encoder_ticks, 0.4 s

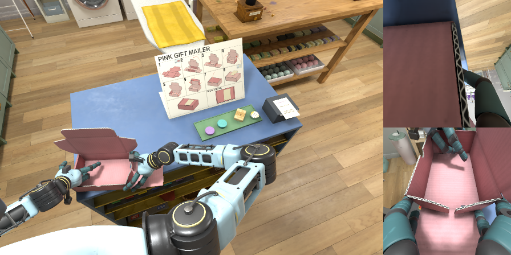R joints 54 61 -92 113 96 -26 41, 392 -76 828, 14 73 -67, 98 -17 1, 112, tips 18 -67 130, 19 87 118, -19 63 132, -19 -64 132. L joints 28 47 -69 122 3 -64 -29, 462 113 833, 69 -16 -71, 27 96 6, 5, tips 18 17 131, 19 -4 127, -19 -66 131, -19 65 131. Torso joints 710. Base. Camera 26 -212 1627, 53 -17 -83, -27 -96 2
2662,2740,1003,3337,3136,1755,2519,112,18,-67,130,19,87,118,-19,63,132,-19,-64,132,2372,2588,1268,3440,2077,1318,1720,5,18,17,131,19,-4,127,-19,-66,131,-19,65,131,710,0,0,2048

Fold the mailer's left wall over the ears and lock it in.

2663,2737,1002,3333,3134,1755,2530,112,18,-74,126,19,93,114,-19,72,128,-19,-72,128,2372,2587,1268,3441,2079,1317,1721,0,19,7,128,19,3,123,-19,-66,131,-19,66,131,710,0,0,2048
